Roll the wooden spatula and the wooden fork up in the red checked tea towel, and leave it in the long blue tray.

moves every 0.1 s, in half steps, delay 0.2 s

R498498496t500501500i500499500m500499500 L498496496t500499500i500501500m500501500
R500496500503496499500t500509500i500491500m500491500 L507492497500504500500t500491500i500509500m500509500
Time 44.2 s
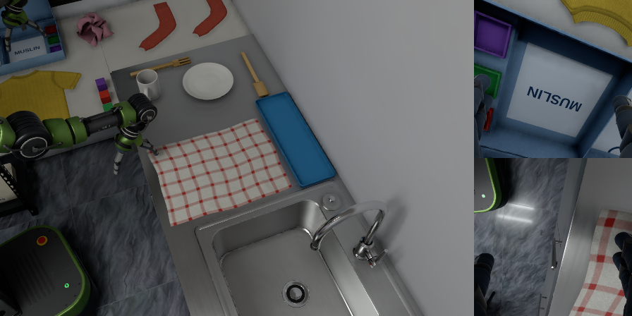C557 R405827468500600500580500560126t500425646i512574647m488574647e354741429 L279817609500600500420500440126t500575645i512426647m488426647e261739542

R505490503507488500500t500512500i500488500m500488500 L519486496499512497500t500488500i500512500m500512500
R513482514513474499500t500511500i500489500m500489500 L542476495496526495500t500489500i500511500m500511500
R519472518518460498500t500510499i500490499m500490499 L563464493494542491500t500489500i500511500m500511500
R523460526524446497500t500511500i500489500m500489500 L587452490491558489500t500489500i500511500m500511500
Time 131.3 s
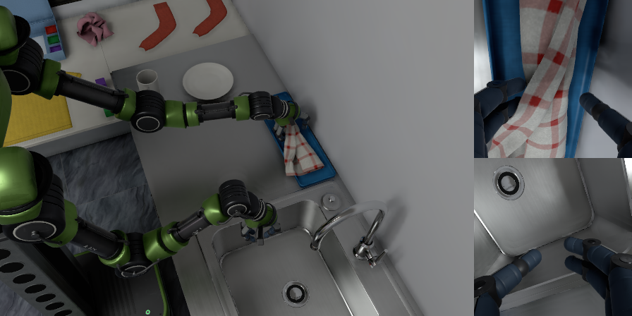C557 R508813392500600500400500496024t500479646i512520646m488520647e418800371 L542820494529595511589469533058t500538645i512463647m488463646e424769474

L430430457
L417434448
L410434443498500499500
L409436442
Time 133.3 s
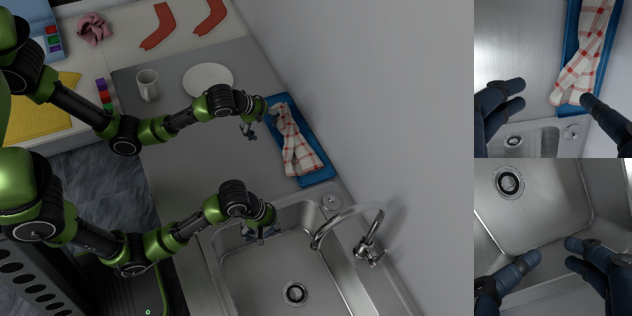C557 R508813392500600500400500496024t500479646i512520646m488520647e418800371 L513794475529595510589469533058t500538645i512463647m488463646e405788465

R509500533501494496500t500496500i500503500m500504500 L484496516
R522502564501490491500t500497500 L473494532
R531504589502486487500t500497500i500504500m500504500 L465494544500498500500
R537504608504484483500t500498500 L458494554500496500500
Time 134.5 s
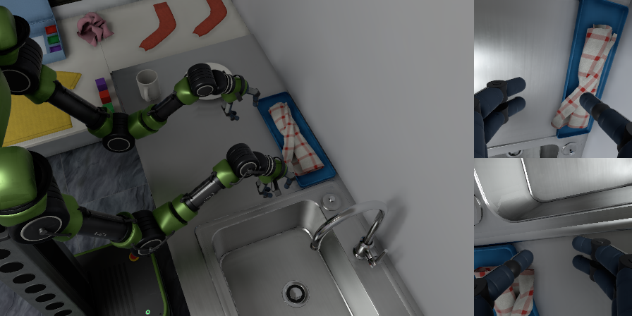C557 R525815435521598506406522474043t500469646i512529646m488529647e425795385 L498791495529595512587469537058t500538645i512463647m488463646e397793472

R535526597502490489500 L494496505
R527536577502494494500
R521544558
R512546535
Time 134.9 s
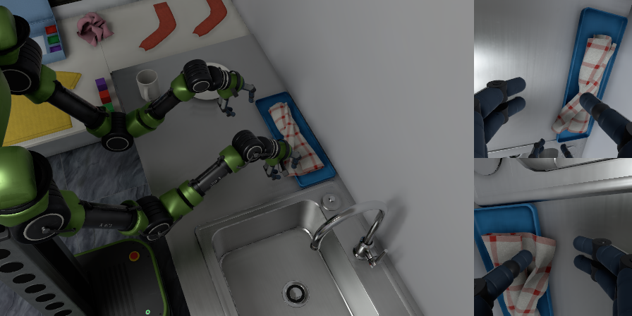C557 R532819454527596510410529467044t500469646i512530646m488530647e430789393 L496791498529595512587469538058t500538645i512463647m488463646e395794474

R507540517
R502532504
R500520500t500503500i500497500m500497500
R501512498t500505499m500495499
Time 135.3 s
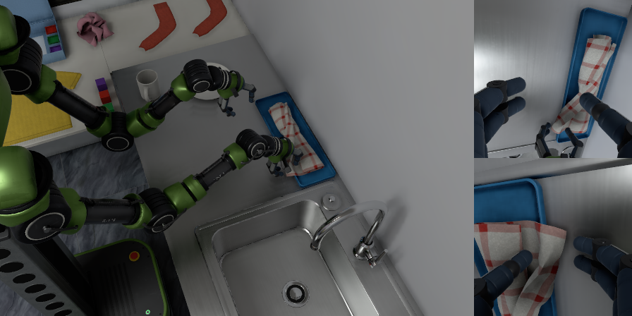C557 R534827460528595510411530466044t500469646i512530646m488530647e433786397 L496791498529595512587469538058t500538645i512463647m488463646e395794474

R503504499t500503500m500496500
R504500501t500504499i500497499m500497499
R506500502t500511497i500492498m500492498
R508500503t500504500i500496500m500495500
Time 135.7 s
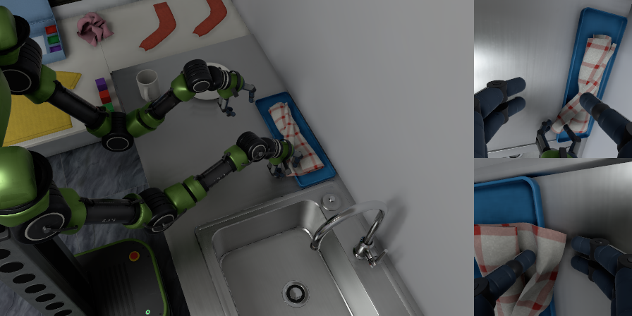C557 R535829461528595510411530466037t500473645i512527646m488526647e433786397 L496791498529595512587469538058t500538645i512463647m488463646e395794474

R508500503t500503501i500497501
R508500503t500501502i500498501m500497501
R506498502t500503501i500496501m500496501
R506488502t500504500i500496500m500495500
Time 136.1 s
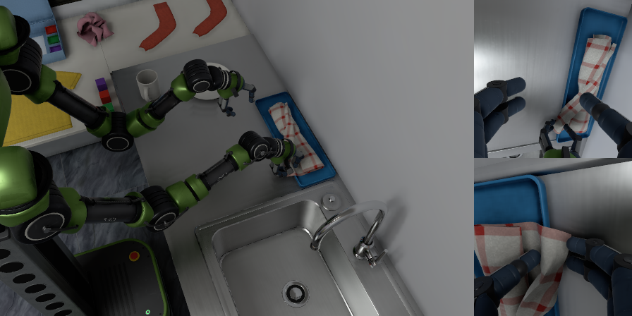C557 R537829461528595510411530466026t500479645i512522646m488521646e435784398 L496791498529595512587469538058t500538645i512463647m488463646e395794474

R506480502t500505500i500495500m500495500
R506478502t500505500i500495500m500495500
R506480502t500505500i500495500m500495500
R507488500t500505500i500495500m500495500
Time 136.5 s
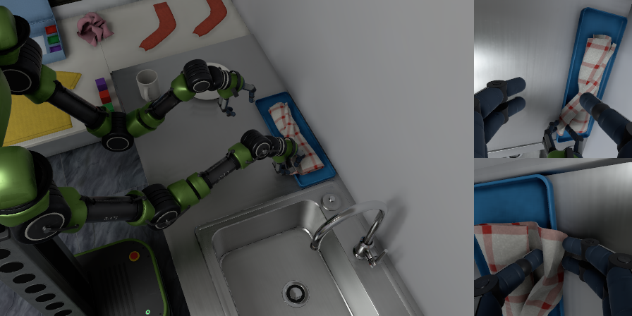C557 R538827462528595511411530467015t500484646i512517647m488515647e436783399 L496791498529595512587469538058t500538645i512463647m488463646e395794474

R509494501t500505500i500495500m500494500
R509498501t500505500i500495500m500495500
R508498503t500505500i500495500m500494500
R506500502t500505500i500495500m500494500
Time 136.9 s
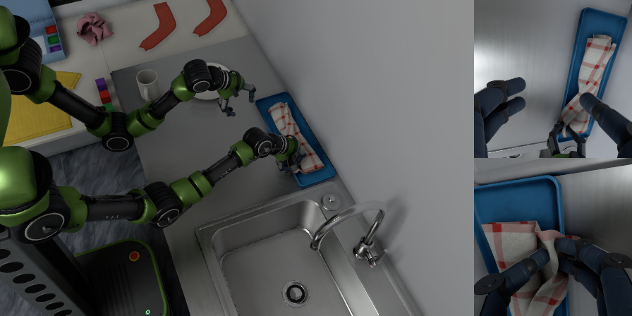C557 R540826462528595510411530467005t500489646i512512647m488510647e437782400 L496791498529595512587469538058t500538645i512463647m488463646e395794474

R503500502t500505500i500495500m500494500
R503500502t500506500i500494500m500493499
R502498501501500498500t500506499i500494499
Rt500502499i500492499
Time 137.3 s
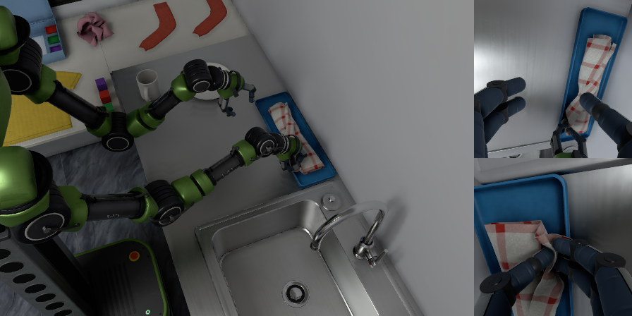C557 R541826463528595510411530466000t500493647i512508647m488506648e439780400 L496791498529595512587469538058t500538645i512463647m488463646e395794474

Rt500510495i500492496m500490496
Rt500520490i500485493m500483492
Rt500528483i500479488m500477487
R498498499t500529483i500478488m500476487
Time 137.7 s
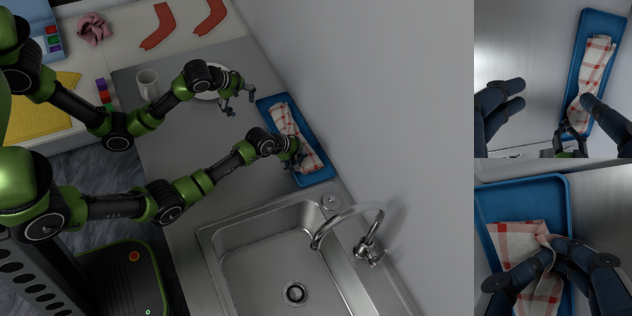C557 R542826463529595511411531467000t500493647i512506648m488505648e439780401 L496791498529595512587469538058t500538645i512463647m488463646e395794474

hold
Rt500528483
hold
R501494498
R504488501
R512480501501500498500
R518474502502500497500
R527474507502502494500
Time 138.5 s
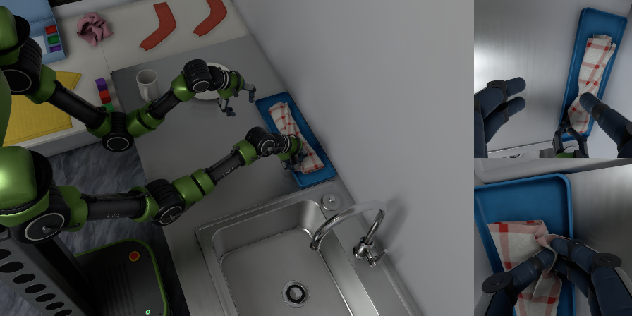C557 R542825463529595511411531467000t500494646i512506647m488505648e440779401 L496791498529595512587469538058t500538645i512463647m488463646e395794474

R534478511502502494500
R539484514503500492500
R539494514503500492500
R536500511503500492500
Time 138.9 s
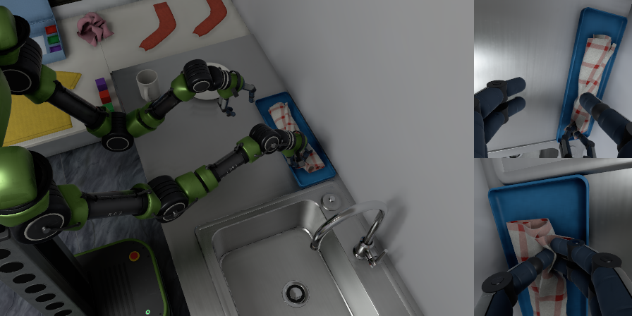C557 R548821465532594512412534468000t500494646i512506647m488505648e444774403 L496791498529595512587469538058t500538645i512463647m488463646e395794474

R530504509502500494500
R523504506
R514502505502500497500t500527483i500479488m500477487
R506498502t500518489i500487492m500486491
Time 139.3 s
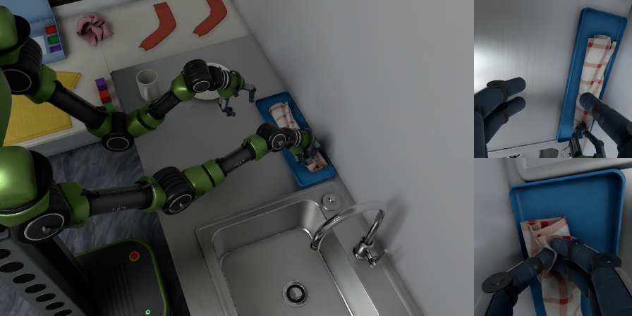C557 R554822467535593513413537468000t500494646i512506647m488505648e447769405 L496791498529595512587469538058t500538645i512463647m488463646e395794474

R501496498501500498500t500499496i500503497m500503496
Rt500486499i500513499m500514498
R497492498t500483500i500515500m500516500
R497492498t500484501i500514501m500515501
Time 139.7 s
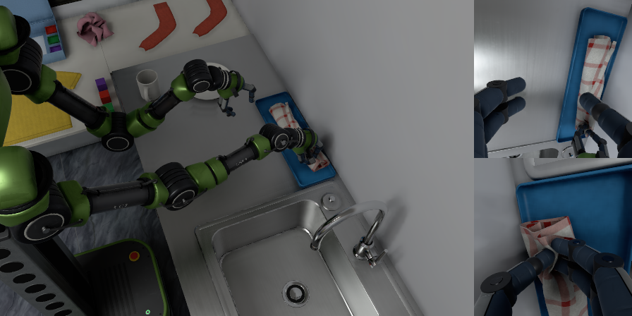C557 R556822468536592514413539468000t500493644i512508646m488507646e449767406 L496791498529595512587469538058t500538645i512463647m488463646e395794474

Rt500493501i500506501m500507501
R497494498t500499500m500502500
R497492498
R495486497t500501500
